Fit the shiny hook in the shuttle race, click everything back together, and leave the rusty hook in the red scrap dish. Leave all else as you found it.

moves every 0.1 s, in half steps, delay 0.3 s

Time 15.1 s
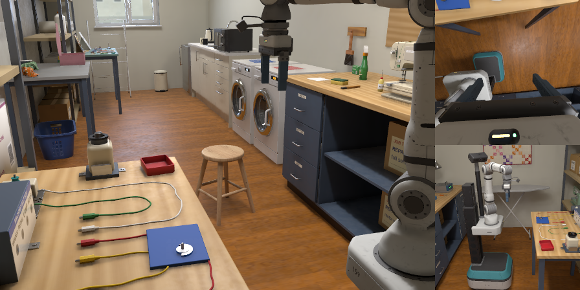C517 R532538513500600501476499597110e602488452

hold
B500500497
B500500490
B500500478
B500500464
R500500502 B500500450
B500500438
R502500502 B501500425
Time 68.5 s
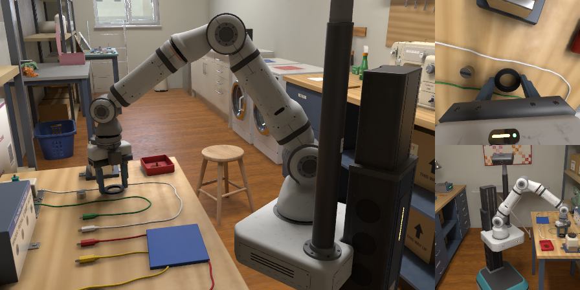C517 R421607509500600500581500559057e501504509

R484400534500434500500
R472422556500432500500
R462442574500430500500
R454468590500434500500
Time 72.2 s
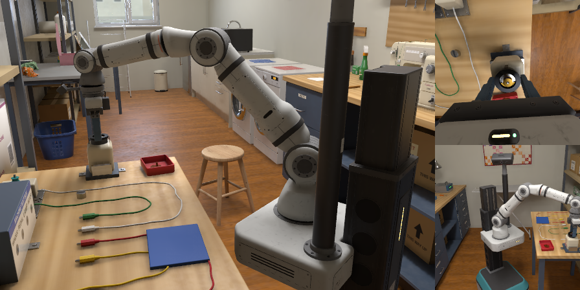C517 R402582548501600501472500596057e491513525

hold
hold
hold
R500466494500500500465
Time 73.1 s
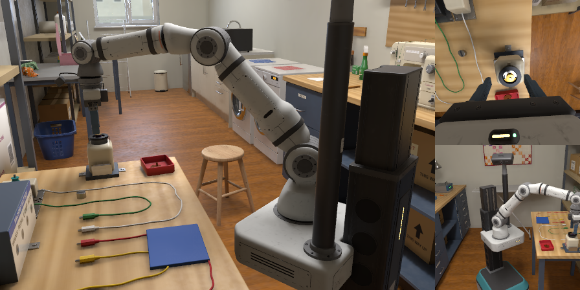C517 R401574545500600500472500596068e491512524

R496508386
R496522390
R496550406
R498576426
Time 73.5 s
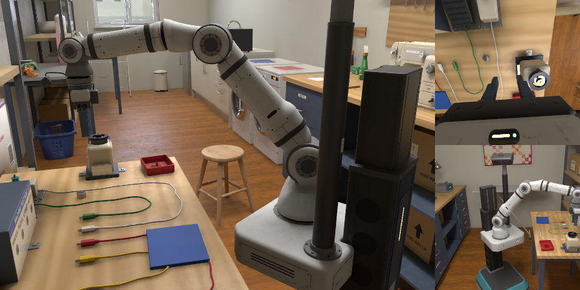C517 R400573519500600500472500596041e492510513

R498592456
R500590480
R500580496
R500564498
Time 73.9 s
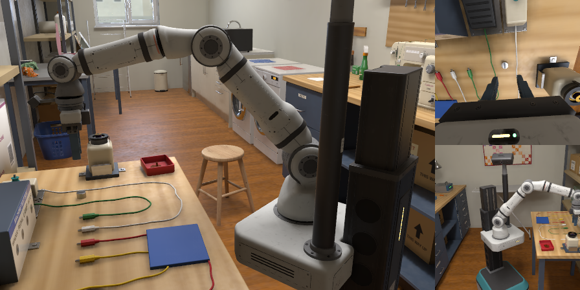C517 R399585504501600500472500596041e491511507

R502536500
R502514500
hold
hold
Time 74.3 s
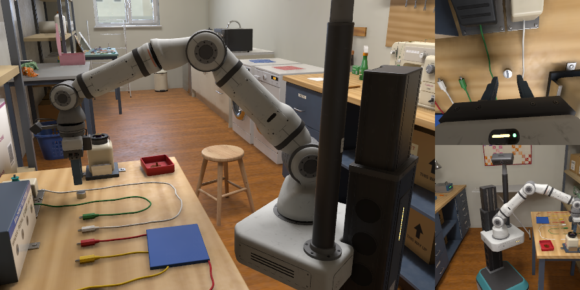C517 R399601502501600500472501596041e488514506

R500516500
R500534500
R500544500
R500538500
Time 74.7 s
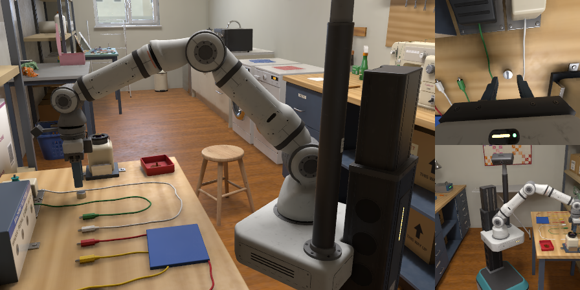C517 R399602502500600499472501596041e487514506

R500522500
R500508500
hold
R502498500502500500471
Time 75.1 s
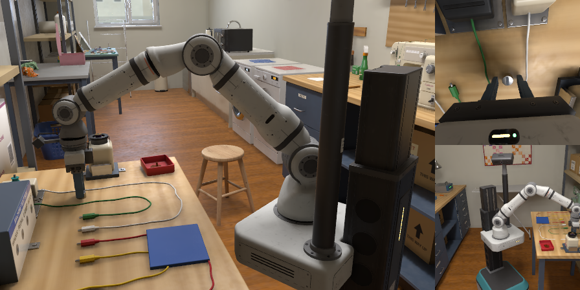C517 R399610502500600499472501596041e486516506

hold
R500500500
hold
hold
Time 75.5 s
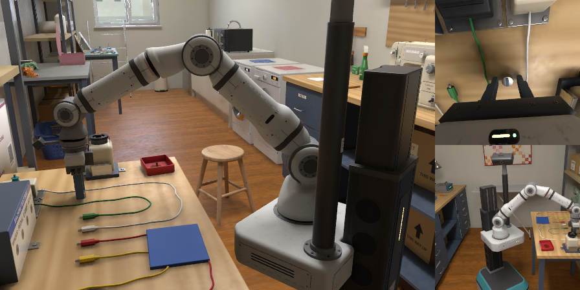C517 R399610502500600500472500596041e485516506

hold
hold
hold
R500464500
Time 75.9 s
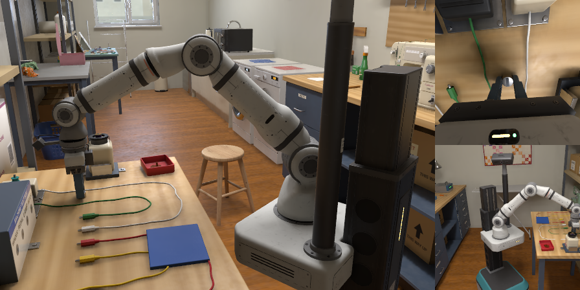C517 R399610502500600500472500596024e485516506

R500428500
R500400500
R500394506
R502392522
R502398540
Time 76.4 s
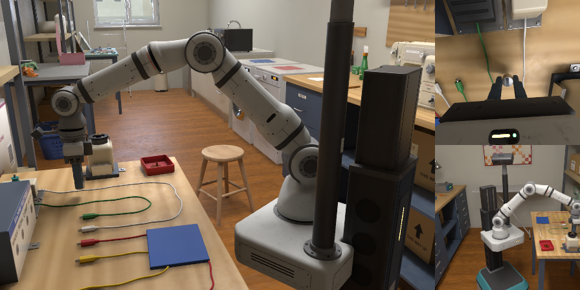C517 R399598503500600500472500596024e489513506

R502420566
R502444590
R504470606
R506488610500500500500
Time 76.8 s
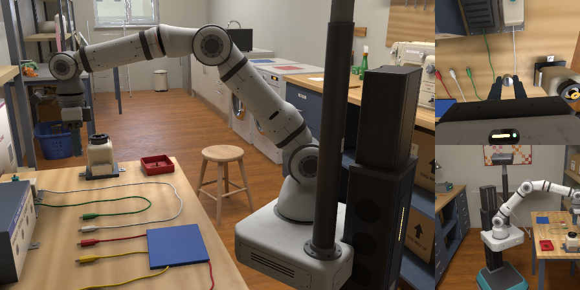C517 R400579508500600500472500596024e492510508

R504498612
R504502610
R504506592
R504512568
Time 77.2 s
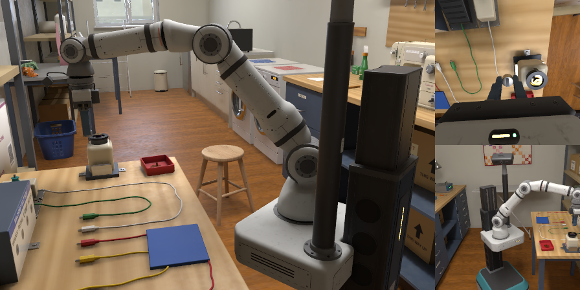C517 R401573530500600500472500596024e492510516

R502514536
R500514512
R500512498
R500510498
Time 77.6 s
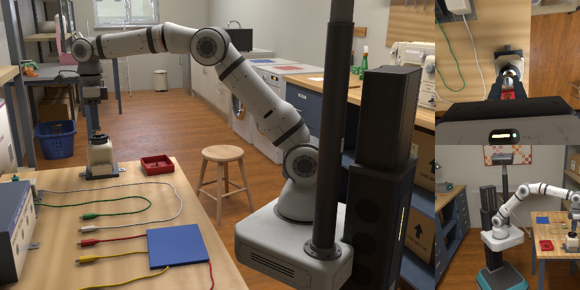C517 R401575548501600500472500596024e491512524

R500512500
R500514500
R500510500
hold
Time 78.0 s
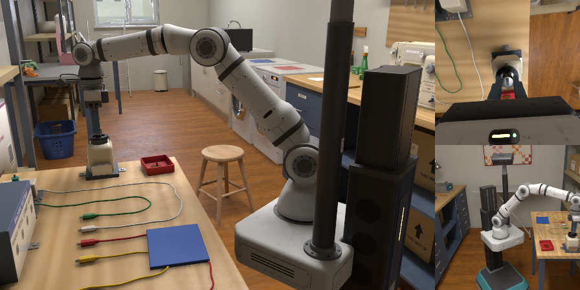C517 R401577548500600500472500596024e491513525

hold
hold
R500506500
R500500500
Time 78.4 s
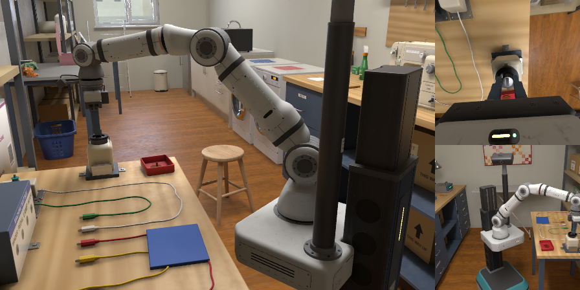C517 R401578548500600500472500596024e491513525

R500494500
R500488500
hold
hold
hold
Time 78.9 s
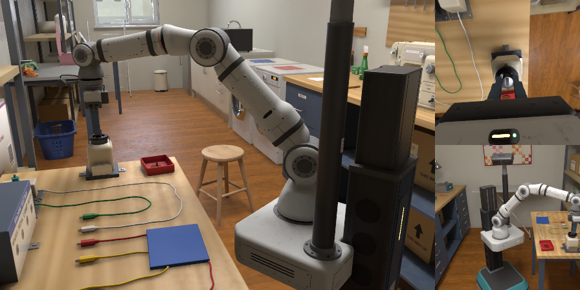C517 R401577548501600500472500596024e491513525

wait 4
R500500498
R500504498
R500506498
R500508500
R500510500
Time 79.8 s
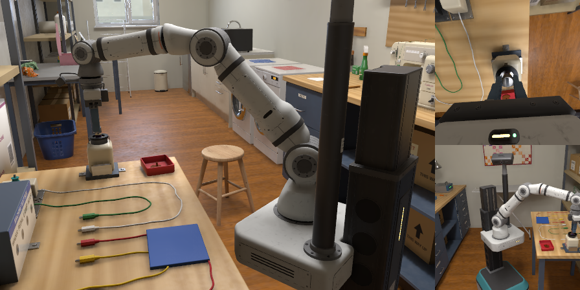C517 R401576548500600500472500596024e491513525

R502512500
hold
hold
hold
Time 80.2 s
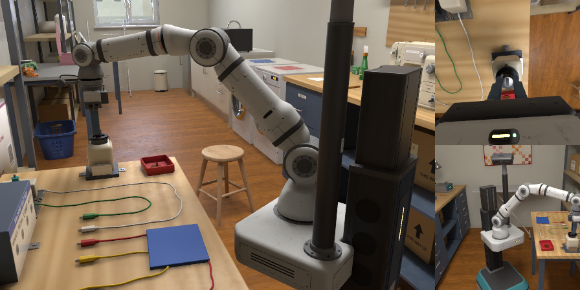C517 R401578548500600500472500596024e491513525

hold
R500504500
R500498500
R500494500
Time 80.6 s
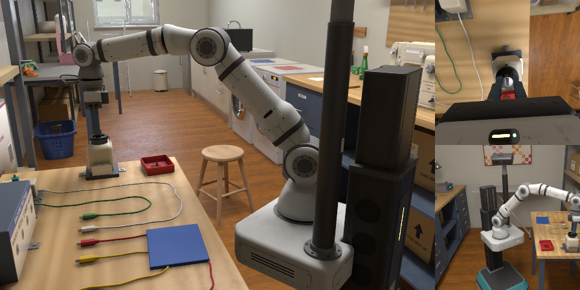C517 R401578548500600501472499596024e491513525

R502488500
R502490500
hold
hold
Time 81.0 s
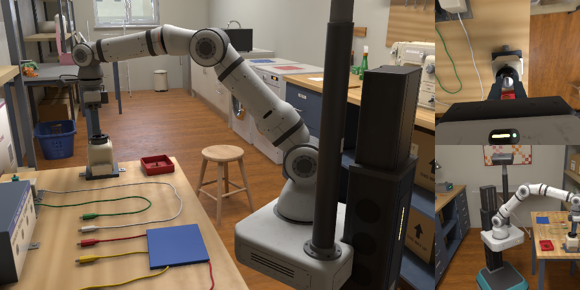C517 R401577548501600500472500596024e491513525

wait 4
R502502500
R502504500
R502504500
R502506500
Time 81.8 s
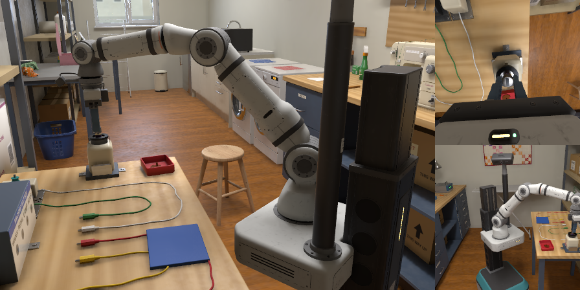C517 R401576548500600500472500596024e491513525

R502510500
R502512500
R502508500
hold
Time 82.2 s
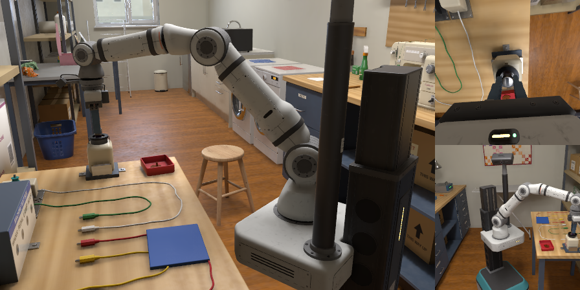C517 R402578548500600500472500596024e491512525

R500500500
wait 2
R500508500
R500516500
R500520500
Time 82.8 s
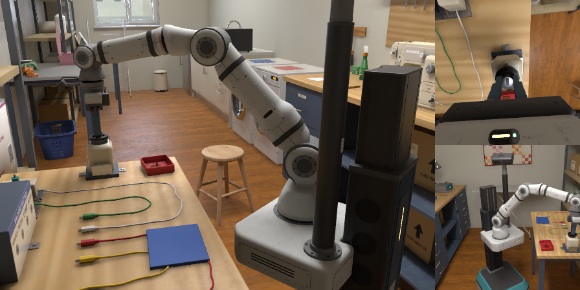C517 R402579548500600500472500596024e491512525

R500522500
hold
R500522500
hold
